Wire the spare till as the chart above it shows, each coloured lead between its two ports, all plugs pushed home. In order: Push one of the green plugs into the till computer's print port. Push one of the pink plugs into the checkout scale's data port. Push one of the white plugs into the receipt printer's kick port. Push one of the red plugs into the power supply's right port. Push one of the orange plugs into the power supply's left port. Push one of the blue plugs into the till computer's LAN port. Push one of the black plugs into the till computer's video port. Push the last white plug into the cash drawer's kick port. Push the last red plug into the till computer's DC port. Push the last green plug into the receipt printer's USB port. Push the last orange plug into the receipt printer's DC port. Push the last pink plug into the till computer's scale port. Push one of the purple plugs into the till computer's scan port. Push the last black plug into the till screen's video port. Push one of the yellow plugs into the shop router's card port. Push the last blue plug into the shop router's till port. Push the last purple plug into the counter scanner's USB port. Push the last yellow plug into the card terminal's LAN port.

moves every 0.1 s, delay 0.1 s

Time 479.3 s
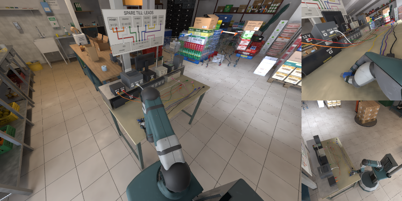C542 R476689388422541548553501585003t517534624i516559625m507545563e499581347 E472542

hold
hold
Rt501519493i503482493
Rt501524490i504477490
Rt501525490
Ri504477490
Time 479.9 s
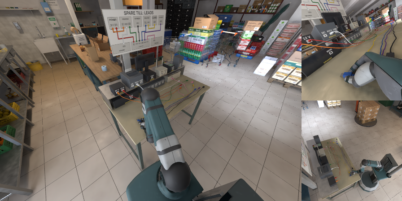C542 R476689389422540548553501585002t517534624i516558625m507545563e499583348 E472542

R500501500
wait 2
Rm499498503
hold
Rm499498503
Rm499498503
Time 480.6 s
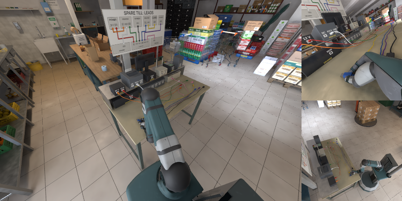C542 R476689389422540548553501585001t516535624i516558625m506542566e499583348 E472542

Rm500498503
Rm500498503
Rm500498503
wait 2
R500495500
R500489500
R500481500
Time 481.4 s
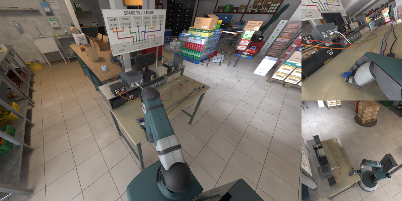C542 R476687388422540548553501585000t516535624i516558625m506539570e499582347 E472542

R500475500
R502468501500500499500
R506463503499501497500
R515461506498502494500
R523462509497503491500
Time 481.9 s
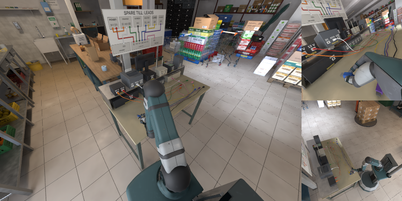C542 R478672389424543549554500584000t516535624i516558625m506539570e503566338 E472542

R525468510496503491500
R524475509496503492500
R520482508496502493500
R516486507497502494500
R510492504
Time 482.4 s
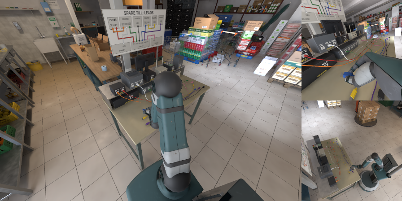C542 R490658394434557549558497582000t516535624i516558625m506539570e514548321 E472542

hold
hold
hold
hold
B501500501
B510500501
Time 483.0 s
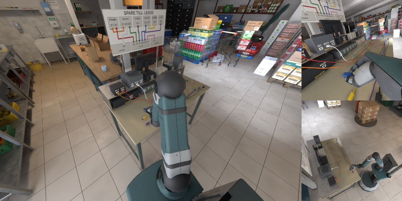C542 R492657395435558549558497581000t516535624i516558625m506539570e516546318 E472542

R500500501 B526500500
B541500499
B549500500
B550500500
B543500500
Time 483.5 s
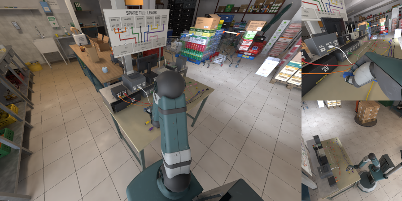C542 R492657395435558549558497581000t516535624i516558625m506539570e517546316 E472542

B530500500
hold
hold
hold
B501500500
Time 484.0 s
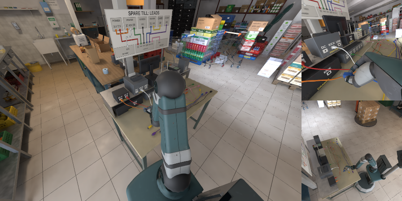C542 R491657395435558549558497581000t516535624i516558625m506539570e515546319 E472542

hold
R506500500500501499500
R517499499500503498500
R529499502501505497500
R538500507501507496500
